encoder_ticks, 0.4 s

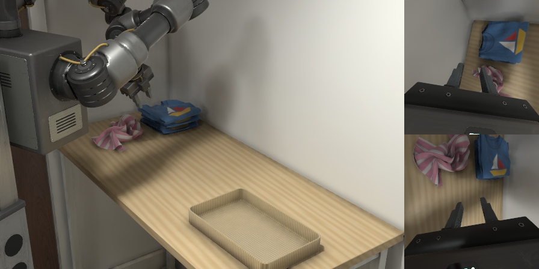R joints 116 13 -113 133 -69 -23 128, 480 -97 198, 51 11 -86, 85 -20 48, 40. L joints 119 0 -119 83 -73 4 144, 644 85 264, 45 19 -87, -37 -85 -37, 39. Torso joints 743. Base. Camera -939 -1204 867, 78 48 -41, 53 -85 0
3365,2192,764,3563,1258,1791,3507,40,3402,2045,699,2995,1222,2091,3684,39,743,0,0,2048

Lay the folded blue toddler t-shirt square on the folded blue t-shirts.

3423,2104,745,3607,1279,1840,3757,40,3402,2045,699,2997,1222,2090,3685,39,743,0,0,2048
